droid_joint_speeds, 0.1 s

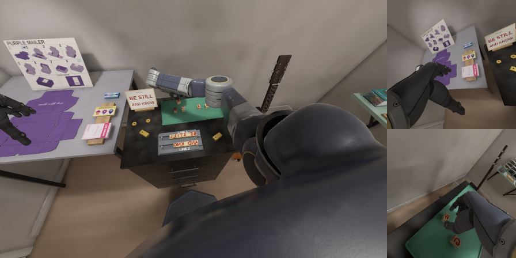R joints 13 74 -87 39 41 -91 124, 659 -254 873, 15 0 -99, 0 -100 0, 17, tips 15 24 125, 15 70 126, 6 43 73, -10 40 66, -21 39 60. L joints 55 84 -54 102 66 -97 35, 511 264 1141, 0 0 -100, -100 0 0, 96, tips 15 12 123, 21 -106 124, 4 -106 125, -13 -107 122, -28 -104 102. Torso joints 595. Base. Head -31 57. Camera 95 -35 1442, 47 -28 -84, -51 -86 0

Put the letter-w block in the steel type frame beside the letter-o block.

[-0.01, -0.05, -0.01, -0.04, -0.02, 0.05, 0.01, 0.82, 0.000, 0.000, 0.000, 0.000, 0.000, 0.000, 0.000, 0.000, 0.000, 0.000, 0.000, 0.000, 0.000, 0.000, 0.000, 0.00, 0.00, 0.00, 0.00, 0.00, 0.00, 0.00, 0.00, 0.000, 0.000, 0.000, 0.000, 0.000, 0.000, 0.000, 0.000, 0.000, 0.000, 0.000, 0.000, 0.000, 0.000, 0.000, -0.001, 0.000, 0.000, 0.00, 0.00, 0.00]
